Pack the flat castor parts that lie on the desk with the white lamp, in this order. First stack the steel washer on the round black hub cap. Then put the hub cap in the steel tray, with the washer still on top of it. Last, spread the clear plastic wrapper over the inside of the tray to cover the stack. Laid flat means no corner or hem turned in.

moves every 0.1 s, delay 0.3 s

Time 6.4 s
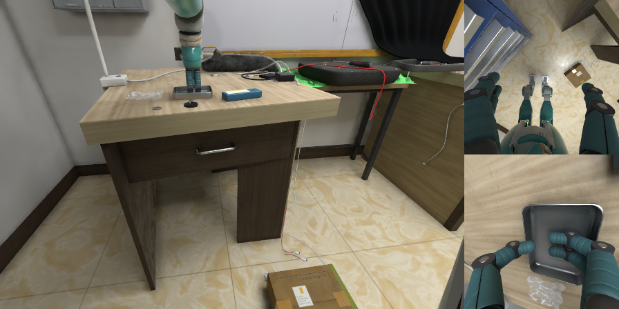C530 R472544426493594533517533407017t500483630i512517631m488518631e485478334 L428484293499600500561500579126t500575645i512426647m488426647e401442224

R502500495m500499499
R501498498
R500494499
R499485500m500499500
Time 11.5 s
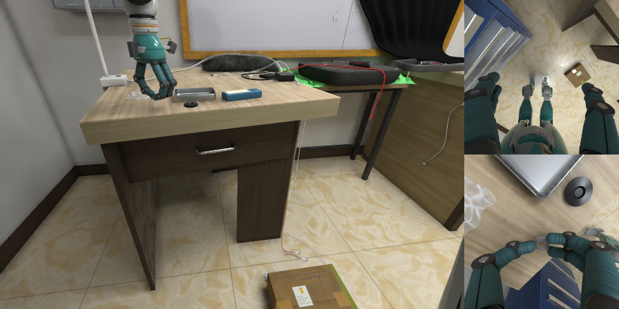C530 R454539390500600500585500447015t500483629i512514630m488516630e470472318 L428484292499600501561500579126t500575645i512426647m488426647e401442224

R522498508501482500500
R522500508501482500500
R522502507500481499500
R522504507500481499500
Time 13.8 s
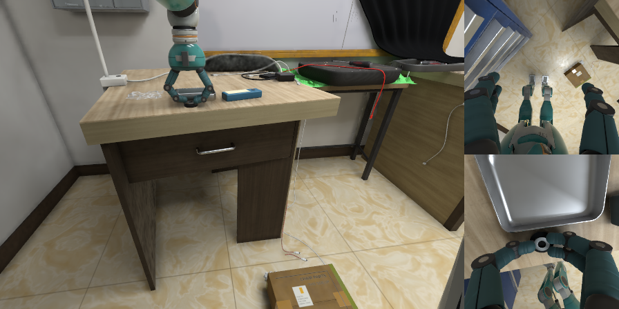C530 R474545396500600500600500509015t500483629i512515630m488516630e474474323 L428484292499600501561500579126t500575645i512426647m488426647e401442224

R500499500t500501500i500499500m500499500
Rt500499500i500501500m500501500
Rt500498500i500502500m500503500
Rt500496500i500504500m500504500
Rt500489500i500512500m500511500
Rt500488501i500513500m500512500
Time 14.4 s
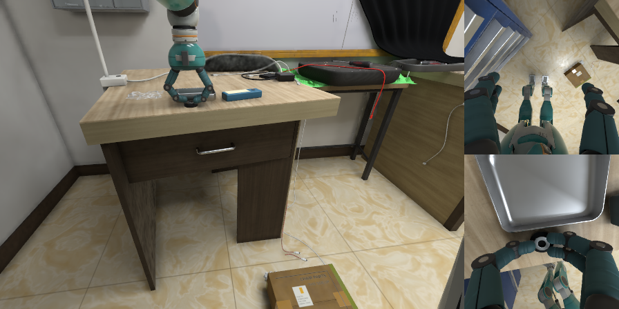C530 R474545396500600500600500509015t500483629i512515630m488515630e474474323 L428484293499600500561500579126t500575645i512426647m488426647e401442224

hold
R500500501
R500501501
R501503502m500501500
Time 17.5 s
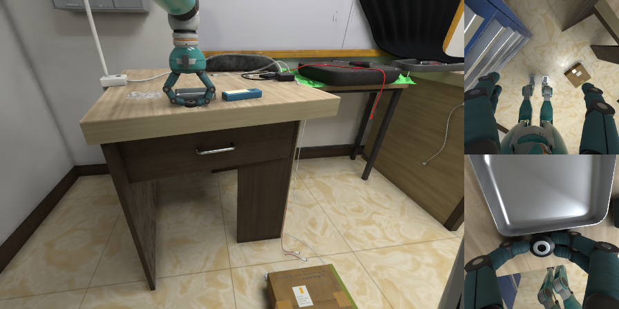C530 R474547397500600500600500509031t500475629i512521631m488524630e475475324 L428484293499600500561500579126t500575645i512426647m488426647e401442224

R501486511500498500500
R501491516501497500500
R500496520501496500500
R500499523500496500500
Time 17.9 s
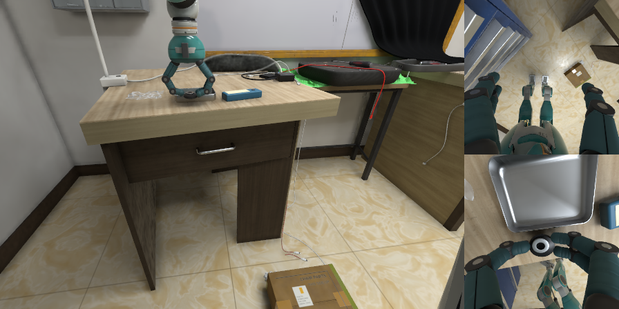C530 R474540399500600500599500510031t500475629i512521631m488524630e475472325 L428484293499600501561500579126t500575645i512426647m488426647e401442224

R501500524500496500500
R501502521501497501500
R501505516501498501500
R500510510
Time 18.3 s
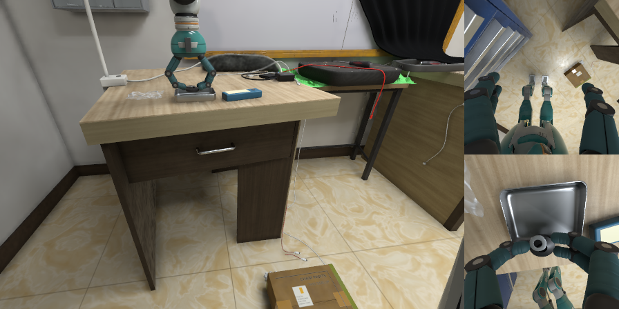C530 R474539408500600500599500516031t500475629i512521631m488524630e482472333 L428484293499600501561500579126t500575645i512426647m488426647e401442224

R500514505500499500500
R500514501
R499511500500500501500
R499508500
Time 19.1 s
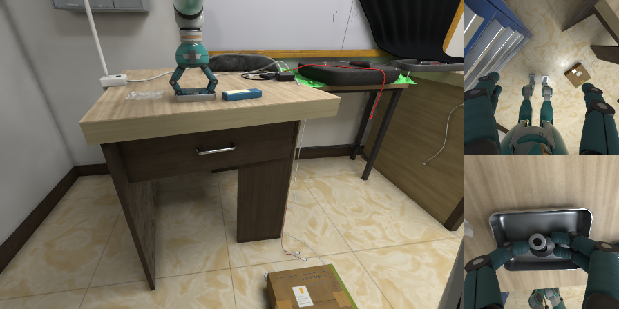C530 R475546414499600501598500519031t500475629i512521631m488524630e496477342 L428484293499600500561500579126t500575645i512426647m488426647e401442224

hold
R500500500t500501500i500499499
Ri500499500m500499500
R500499500t500499500i500501500m500501500
Rt500498500i500503500m500502500
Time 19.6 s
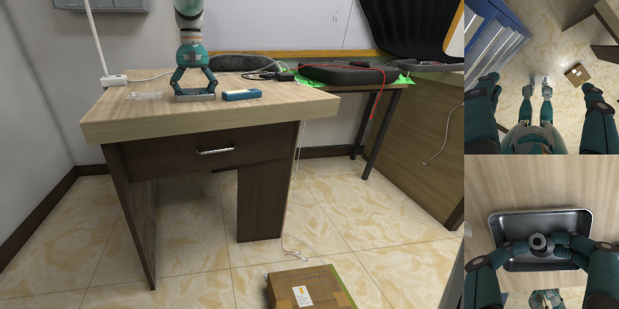C530 R475546414499600501598501519030t500475629i512520631m488524630e496477343 L428484293499600501561500579126t500575645i512426647m488426647e401442224

Rt500497500m500503500
hold
hold
R500499500t500498500m500503500
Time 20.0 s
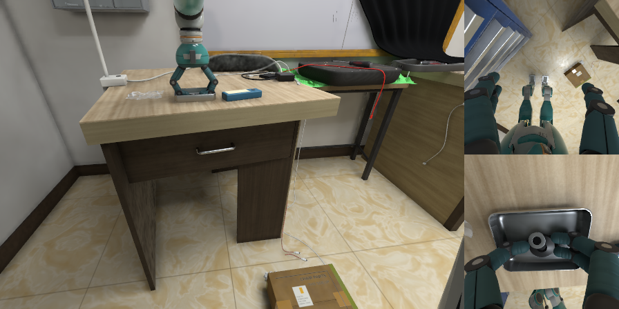C530 R475546414499600501598500519032t500474629i512521631m488525630e496477342 L428484293499600500561500579126t500575645i512426647m488426647e401442224

hold
R500498500t500497500m500504501
R500497500
hold
hold
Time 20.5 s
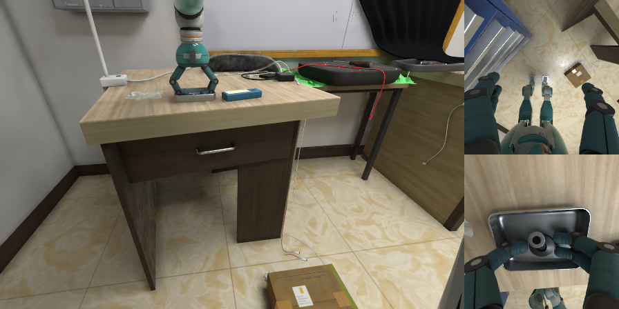C530 R475546414499600501598500519035t500473629i512523631m488526629e495477342 L428484293499600500561500579126t500575645i512426647m488426647e401442224

hold
R500498500
R500495500
R500492500t500500501i500501500m500501500
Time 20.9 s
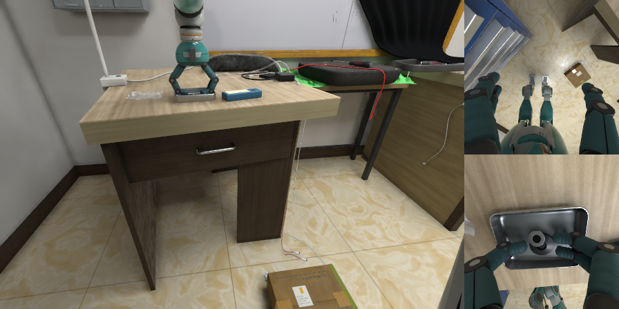C530 R475545414499600501598500519037t500471629i512523631m488528630e495476342 L428484293499600500561500579126t500575645i512426647m488426647e401442224

R500491501501500499500t500502500i500503500m500498500
R500491503504501497500t500502500
R500493506507502495500
R501496511510504492500
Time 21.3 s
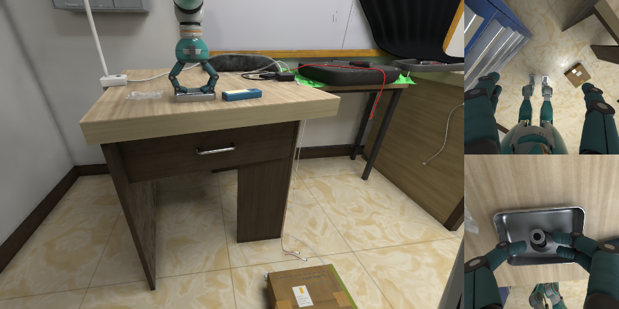C530 R475542414499600501598500519039t500470629i512524631m488529630e494475342 L428484293499600500561500579126t500575645i512426647m488426647e401442224

R503500514512504490500
R502502513511503492500
R501501510508503494500
R500500507505502496500
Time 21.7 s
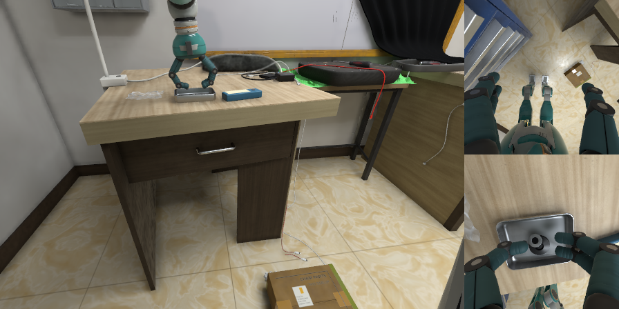C530 R475540418509599513598489515037t500472629i512526631m488527630e490474339 L428484293499600500561500579126t500575645i512426647m488426647e401442224

hold
hold
R500500500
hold
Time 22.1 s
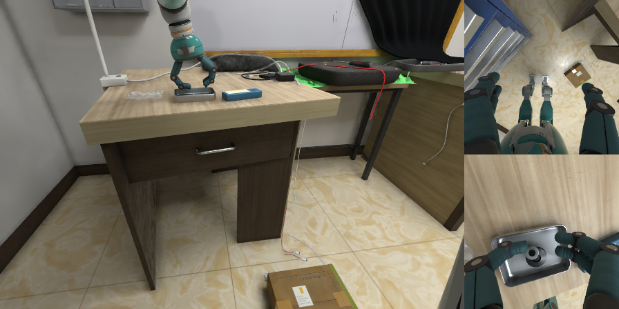C530 R476540422517596522597480510037t500472629i512526631m488527630e490477338 L428484293499600500561500579126t500575645i512426647m488426647e401442224

hold
R500502501500499500500
R500505501500498500500
R501507501
R500507500
R500505500
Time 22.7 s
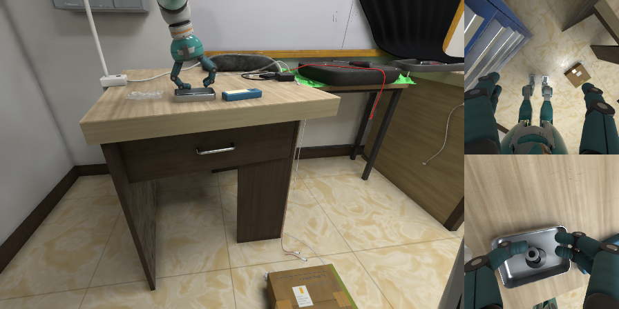C530 R476541422517596523597480511037t500472629i512526631m488527630e490477339 L428484293499600501561500579126t500575645i512426647m488426647e401442224

R500504500
hold
R500501500
R500501500
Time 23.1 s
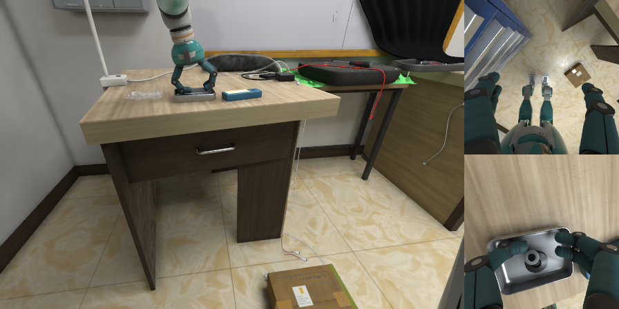C530 R476543422517596523597480512037t500472629i512526631m488527630e491478339 L428484293499600500561500579126t500575645i512426647m488426647e401442224

hold
hold
hold
R501500500
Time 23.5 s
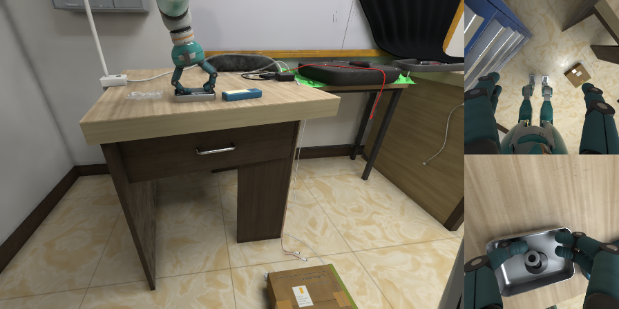C530 R476544422517596523597480512037t500472629i512526631m488527630e492479339 L428484293499600500561500579126t500575645i512426647m488426647e401442224

R501500499
R501499498
R502499497
R503499497
R503499497
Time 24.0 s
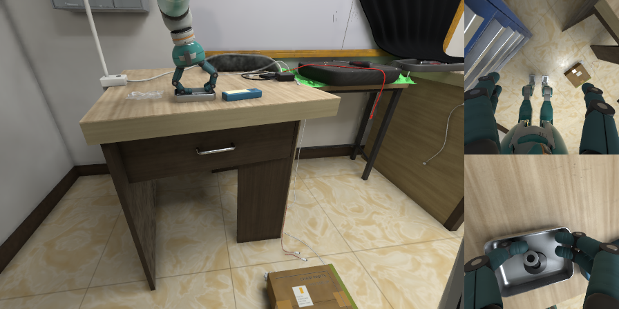C530 R476544422517596523597480511037t500472629i512526631m488527630e491479339 L428484293499600500561500579126t500575645i512426647m488426647e401442224

R502499497
R501498498
R501499499
R501499499
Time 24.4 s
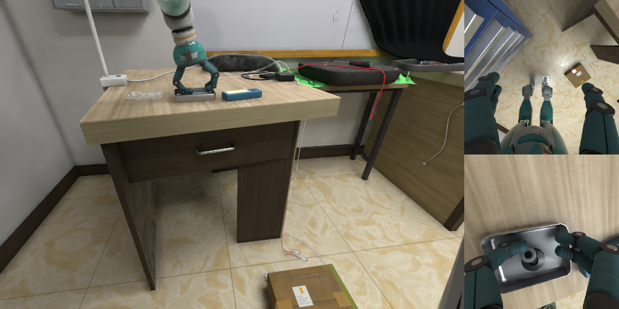C530 R478544420517596522597480512037t500472629i512526631m488527630e488479336 L428484293499600500561500579126t500575645i512426647m488426647e401442224

hold
hold
hold
hold
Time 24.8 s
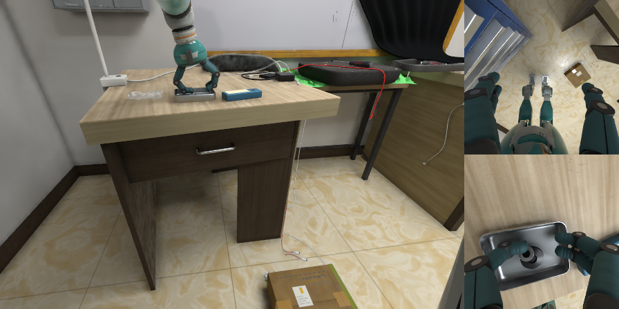C530 R478543420517596523597480512037t500472629i512526631m488527630e486479335 L428484293499600500561500579126t500575645i512426647m488426647e401442224

R500499500
R500497500
R500496500
R497498502500501501500
R494500504500501502500
R495502504
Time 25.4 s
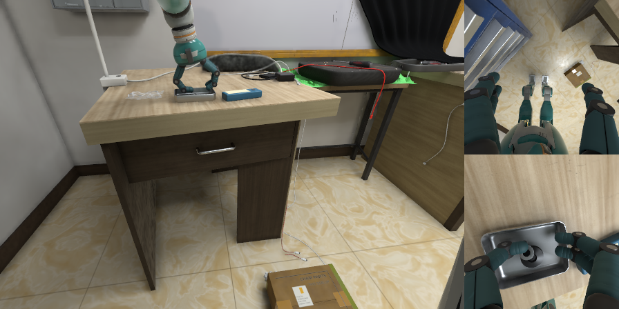C530 R478542420517596523597480512037t500472629i512526631m488527630e486478335 L428484293499600500561500579126t500575645i512426647m488426647e401442224

R497504503
R498505501
R499506500
R500505500
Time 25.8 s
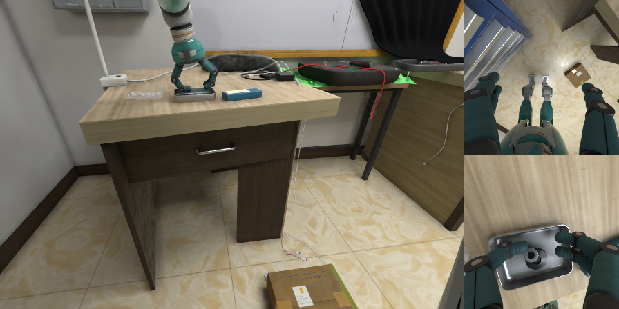C530 R476542421516596522598482511037t500472629i512526631m488527630e488478337 L428484293499600500561500579126t500575645i512426647m488426647e401442224

R500503501
R500502501
hold
hold
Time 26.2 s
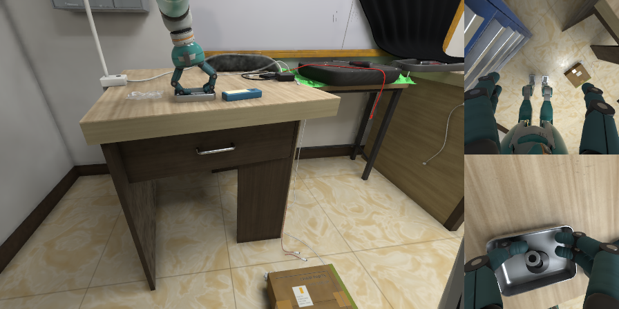C530 R476545421516596522598482511037t500472629i512526631m488527630e490479338 L428484293499600500561500579126t500575645i512426647m488426647e401442224

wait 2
R500499499
hold
R501500498
R502500498
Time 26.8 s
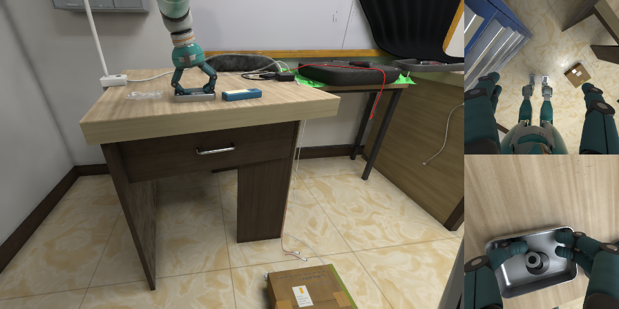C530 R476545422515596522598482511037t500472629i512526631m488527630e491479338 L428484293499600500561500579126t500575645i512426647m488426647e401442224

R502499497
R502499497
R502499497
R502499498
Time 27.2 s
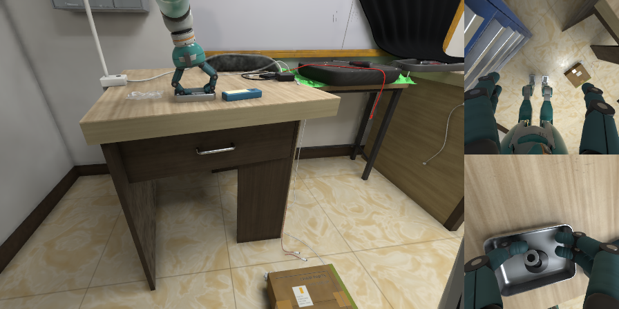C530 R476545421515596522598482511037t500472629i512526631m488527630e489479337 L428484293499600500561500579126t500575645i512426647m488426647e401442224

R502499498
R502499498
hold
hold
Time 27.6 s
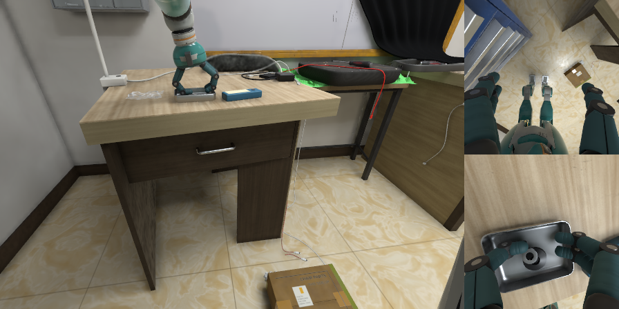C530 R477544420515596522598482511037t500472629i512526631m488527630e486479335 L428484293499600500561500579126t500575645i512426647m488426647e401442224

hold
hold
R499500501
R498500501
R498501501
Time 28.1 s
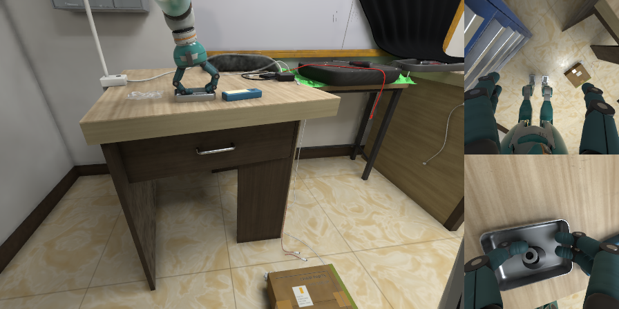C530 R478544419515596522598482511037t500472629i512526631m488527630e485479334 L428484293499600500561500579126t500575645i512426647m488426647e401442224

R498502501
R499502500
hold
R501500498
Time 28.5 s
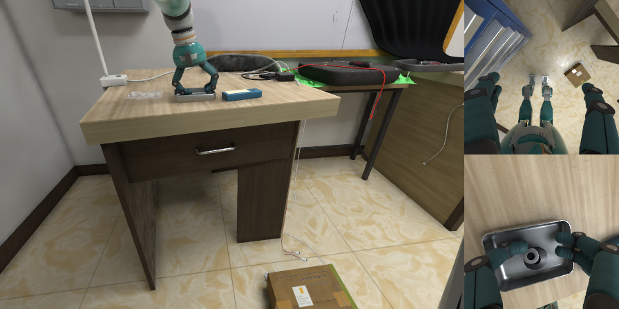C530 R477544419515596522598482511037t500472629i512526631m488527630e486479335 L428484293499600500561500579126t500575645i512426647m488426647e401442224

R502499498
R503499497
R503499497
R502499497
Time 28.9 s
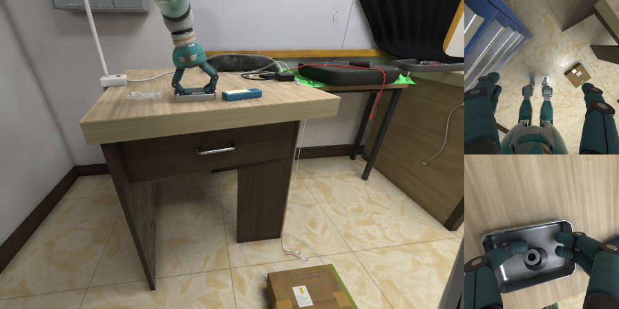C530 R477545419515596522598482511037t500472629i512526631m488527630e486479334 L428484293499600500561500579126t500575645i512426647m488426647e401442224

R502499498
R502500499
hold
hold
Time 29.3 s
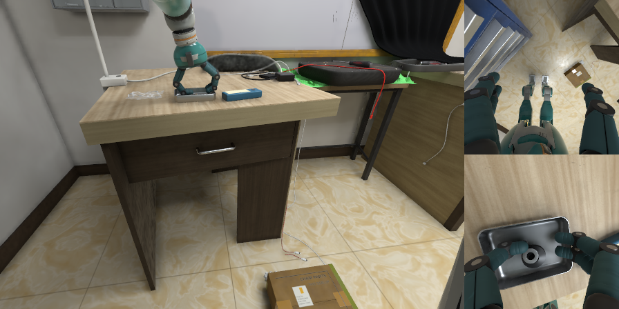C530 R478544418515596522598482511037t500472629i512526631m488527630e483479332 L428484293499600500561500579126t500575645i512426647m488426647e401442224

R500498500
R499496500
R499491501
R499487501500501501500
R499482501500502502500
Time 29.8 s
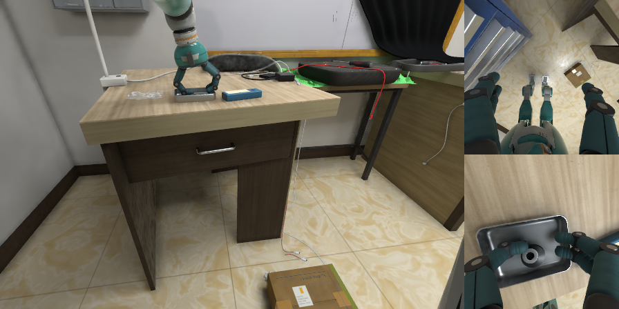C530 R478544418515596522598482511037t500472629i512526631m488527630e483479332 L428484293499600500561500579126t500575645i512426647m488426647e401442224

R497480501501505503500
R488482502502512509500
R478486503504519515500
R471492505504523518500
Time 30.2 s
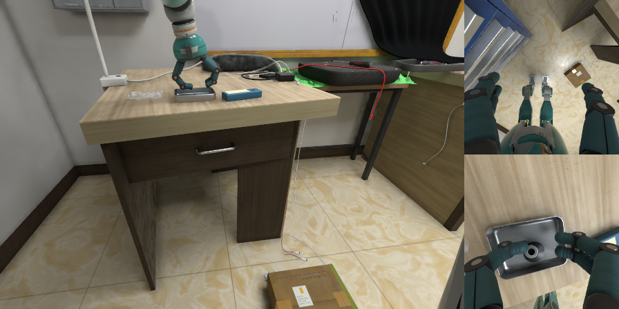C530 R478539418514596522598483509037t500472629i512526631m488527630e482476332 L428484293499600500561500579126t500575645i512426647m488426647e401442224

R468498505504524519500
R468500506505525519500
R467500505505525519500
R466500505505524519500
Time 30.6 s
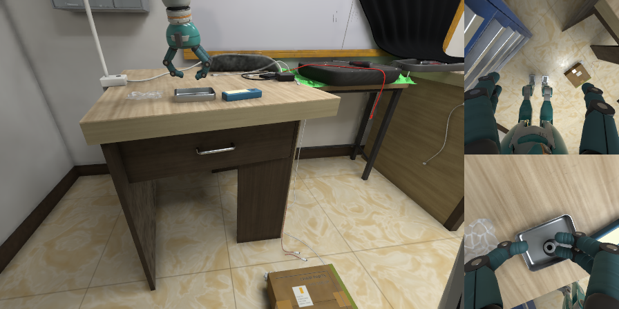C530 R469533419502597525599502484037t500472629i512526631m488527630e481472332 L428484292499600501561500579126t500575645i512426647m488426647e401442224

R466501505505524519500
R467501505505524519500
R467501504505524518500
R468501504504523517500
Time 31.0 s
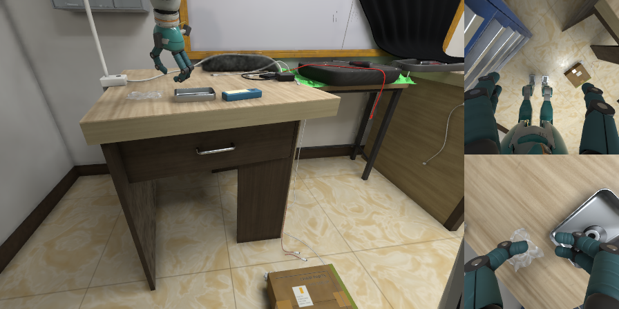C530 R455533422486593534582530452037t500472629i512526631m488527630e479472330 L428484293499600500561500579126t500575645i512426647m488426647e401442224

R470501504504520516500
R477501504503513511500
R483502503501506505500
R491501502500502502500
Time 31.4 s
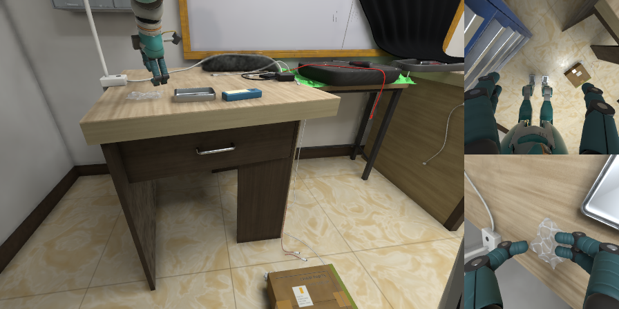C530 R440533424477585548550552431037t500472629i512526631m488527630e477474326 L428484292499600500561500579126t500575645i512426647m488426647e401442224

R496500501
hold
hold
hold
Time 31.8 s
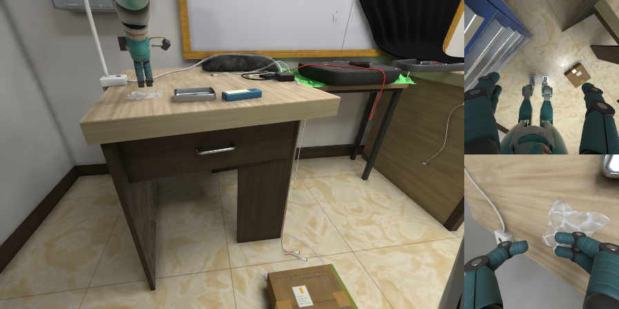C530 R433533426475581553535559427037t500472629i512526631m488527630e478476328 L428484293499600500561500579126t500575645i512426647m488426647e401442224

R501506501t500501500i500499500m500499500
R501512501501500500500t500503499i500497499m500498499
R501517502t500501500i500499500m500499500
R500518501t500502500i500498500m500498500
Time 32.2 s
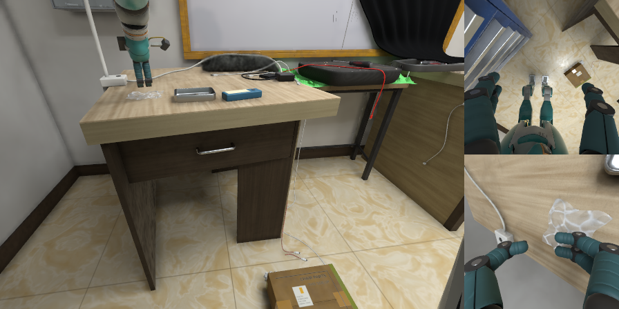C530 R432533426474581553535559427037t500472629i512526631m488527630e479476328 L428484293499600500561500579126t500575645i512426647m488426647e401442224

R501515501t500500501i500499500m500500501
R500510500t500502500i500498500m500498500
R500505500t500501500i500499500m500499500
Rt500502499i500498499m500498499
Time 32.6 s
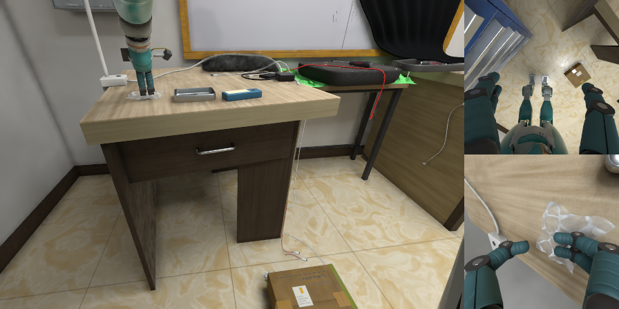C530 R433541427475581554535559427033t500474629i512524630m488525630e481480330 L428484293499600500561500579126t500575645i512426647m488426647e401442224

Rt500500501i500501500m500500501
Rt500500501i500502501
hold
Rm500501501
R501502498500500500500i500502501
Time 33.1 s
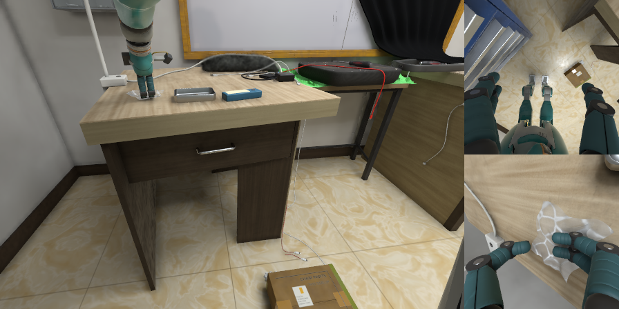C530 R432542427475581553535559427030t500475629i512522630m488523630e482481331 L428484293499600501561500579126t500575645i512426647m488426647e401442224

R502502494498499499500i500503501
R503503487496499498500m500502501
R506504481494498497500
R509505474491497495500
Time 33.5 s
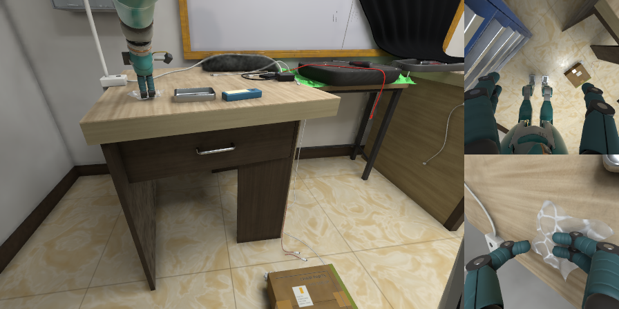C530 R433542426475581553535559427030t500475630i512523630m488523631e482481330 L428484293499600500561500579126t500575645i512426647m488426647e401442224

R511506469489496494500m500502500e484489482
R512505465488496493500
R514505461487495492500
R514505460487495492500
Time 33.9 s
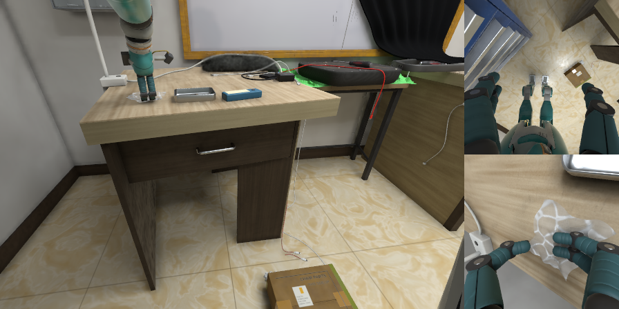C530 R436543417478587543541549423031t500475630i512524631m488523631e476479324 L428484293499600500561500579126t500575645i512426647m488426647e401442224

R513504462487496493500
R512503465490496494500m500499500
R511502471495497496500
R509501476498497498500i500500499
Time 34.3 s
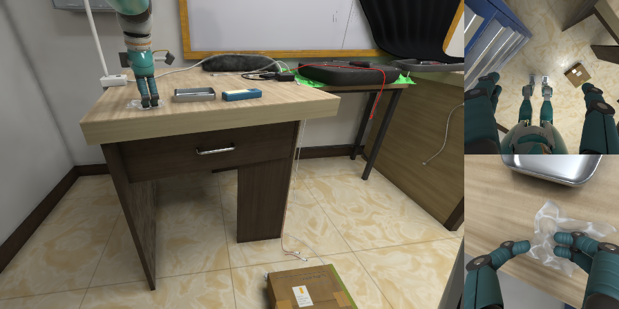C530 R442545400485596525550529419032t500475630i512525631m488525631e469475316 L428484293499600500561500579126t500575645i512426647m488426647e401442224

R507500482i500499500
R505500488500499500500
R503500494
R501500498
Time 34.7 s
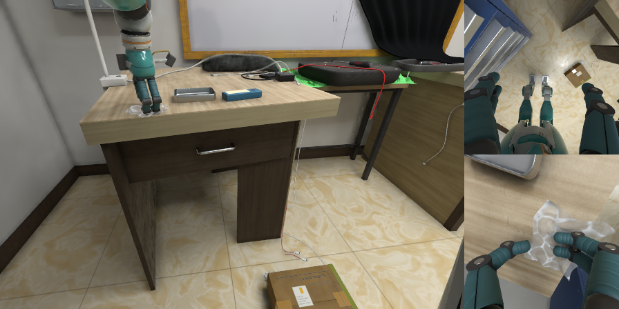C530 R446546388488598517555521419032t500475630i512525631m488524631e465473307 L428484293499600500561500579126t500575645i512426647m488426647e401442224

hold
hold
R500494500
R500488498
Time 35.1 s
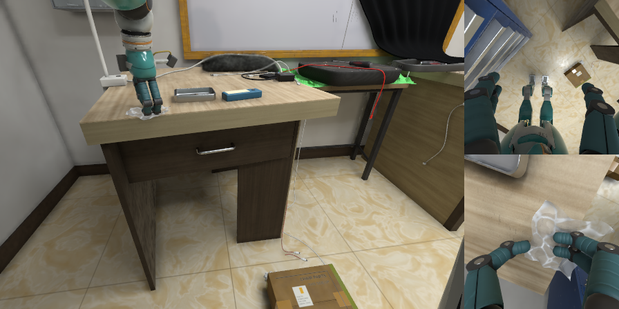C530 R447546386488598517556521420032t500475630i512524631m488524631e463472304 L428484293499600500561500579126t500575645i512426647m488426647e401442224

R503486492505503502500
R506488485509506505500
R508491478512508506500
R510495476514509506500e491499449
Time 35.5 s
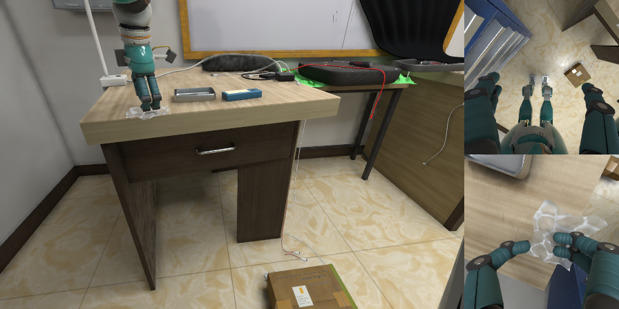C530 R447543385488598518555522419032t500475630i512524631m488524631e463471303 L428484293499600500561500579126t500575645i512426647m488426647e401442224

R512498474515509507500e494502447
R512500475515509507500e499510449
R509509481515509507500e503518456
R505517490514509507500e503508471
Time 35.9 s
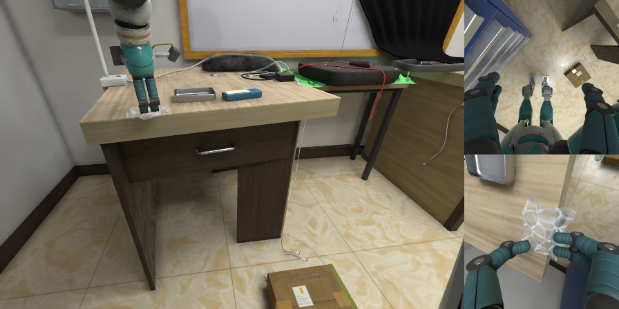C530 R451539376482591538543542420032t500475630i512524631m488524631e458469285 L428484293499600500561500579126t500575645i512426647m488426647e401442224

R502525499512508506500e501504488
R499522507510507504500e501507499
R497515514506504502500e500507510
R494504519
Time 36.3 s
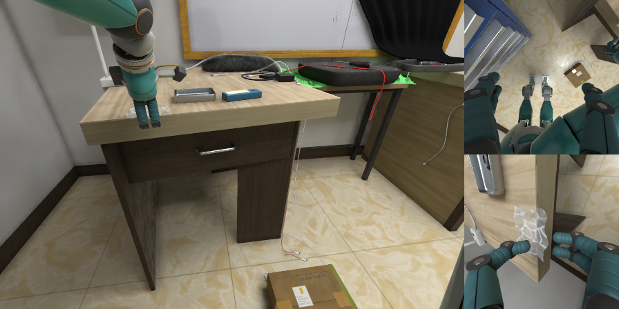C530 R454544370479578559527562427032t500475630i512524631m488524631e458474267 L428484293499600500561500579126t500575645i512426647m488426647e401442224

R494501518
R495499513
R498499506
hold
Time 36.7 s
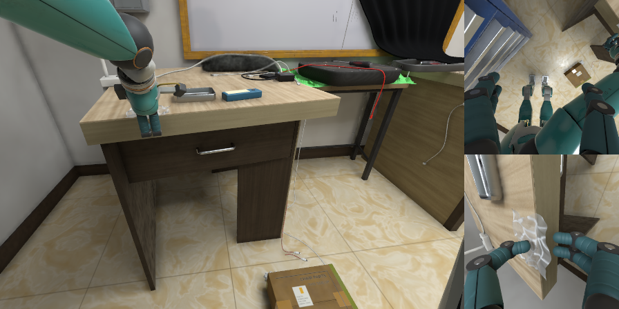C530 R452549377480573566522569431032t500475630i512524631m488524631e458476270 L428484293499600501561500579126t500575645i512426647m488426647e401442224

R499500500
hold
Rt500504500i500496500m500496500
R501499499t500512500i500488500m500488500
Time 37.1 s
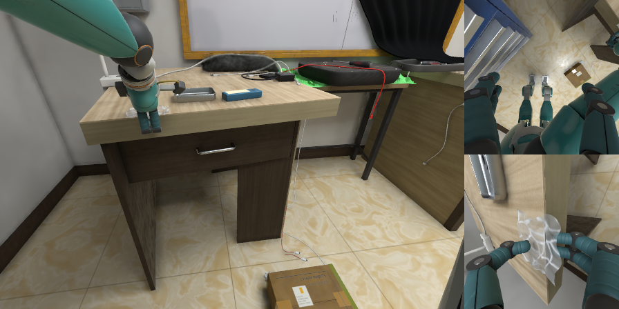C530 R451548379480573565522568430032t500475630i512524631m488524631e458475273 L428484293499600501561500579126t500575645i512426647m488426647e401442224

R501498498t500501499i500498499m500498499
R500495497t500500499i500498500m500498500
R500493497t500501500i500499500m500500499
R501492498t500503500i500500501m500500501
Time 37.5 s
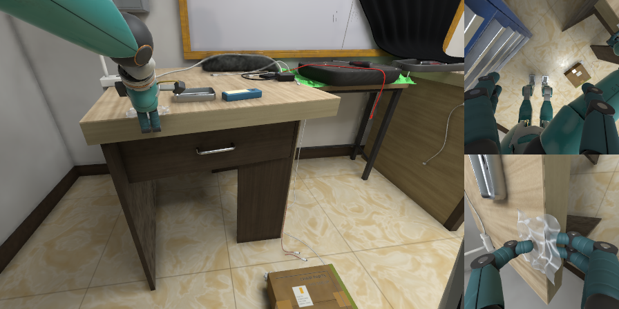C530 R451548379480573565522568430019t500482630i512518631m488518631e458475273 L428484293499600500561500579126t500575645i512426647m488426647e401442224

R501492499t500504500i500501500m500501500
R500492500t500504500i500501500m500501500
R500493500t500504500
R500494501t500499499i500498499m500498499
